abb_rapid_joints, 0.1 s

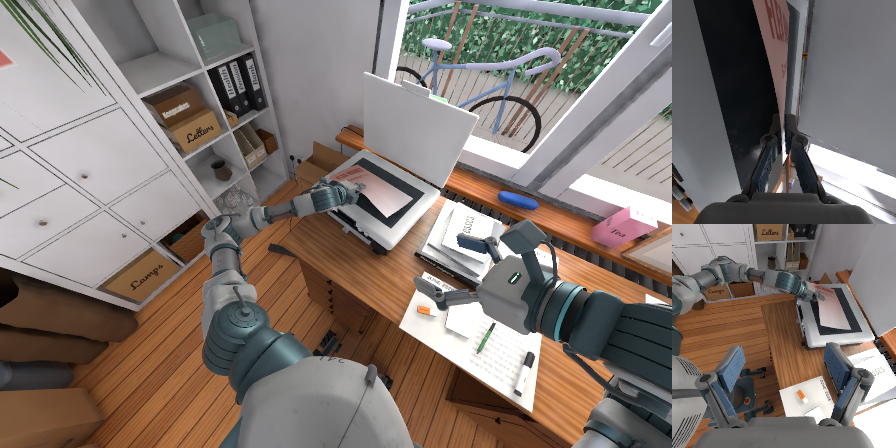R joints 96 27 -32 127 -82 88 25, 325 2 479, 26 77 -58, 96 -23 12, 96. L joints 52 62 -46 114 33 -52 -43, 628 311 198, 89 -11 -45, 45 -5 89, 2. Torso joints 292. Base. Camera 100 44 813, 46 33 -83, 59 -81 0
T_ROB_R: MoveAbsJ [96.1,27.0,-32.4,127.2,-82.0,88.2,24.5], vmax, fine, tool0;
T_ROB_R: g_MoveTo 96.0;
T_ROB_L: MoveAbsJ [52.2,62.3,-45.8,114.5,33.0,-51.7,-42.8], vmax, fine, tool0;
T_ROB_L: g_MoveTo 1.5;
Set_torso [291.7];
Set_base [0.0,0.0,0.0];

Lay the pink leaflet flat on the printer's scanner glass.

T_ROB_L: MoveAbsJ [46.7,63.4,-45.6,115.7,27.3,-48.3,-38.9], vmax, fine, tool0;
T_ROB_L: g_MoveTo 0.0;
Set_base [0.0,0.2,0.0];
